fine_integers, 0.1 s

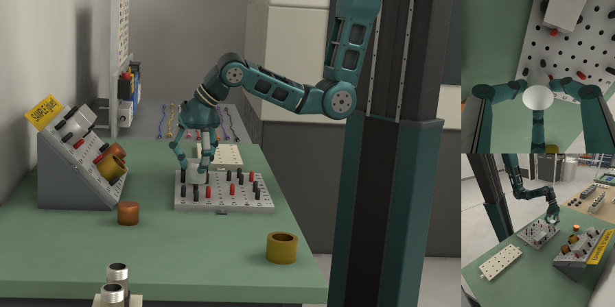R 390 -191 97, 0 0 -100, -64 77 0, 39, tips 0 -28 151, 24 14 151, -24 14 151. Base. Camera 1347 939 499, -66 -71 -24, -74 67 6
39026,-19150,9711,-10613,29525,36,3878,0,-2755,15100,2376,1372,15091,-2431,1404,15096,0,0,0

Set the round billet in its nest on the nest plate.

39063,-19243,9806,-10612,29531,13,2406,0,297,13403,-1325,-729,12489,1282,-746,12488,3,0,-2
